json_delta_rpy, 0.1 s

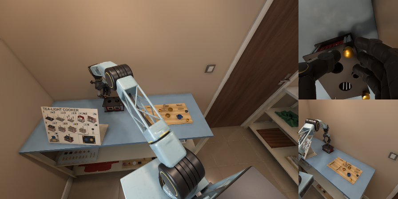R 943 173 1010, 0 0 -100, 71 -70 0, 30, tips 0 -26 176, 30 20 177, 0 27 179, -30 21 177. Base. Camera 13 166 1757, 63 -33 -70, -46 -89 0

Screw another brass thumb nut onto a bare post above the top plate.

{"arm": {"position": {"x": 0.3, "y": 0.0, "z": 4.1}, "grip": 0.21, "thumb": {"thumb_x": 0.0, "thumb_y": 1.0, "thumb_z": 0.8}, "ring": {"ring_x": 0.0, "ring_y": 1.2, "ring_z": 0.7}}}
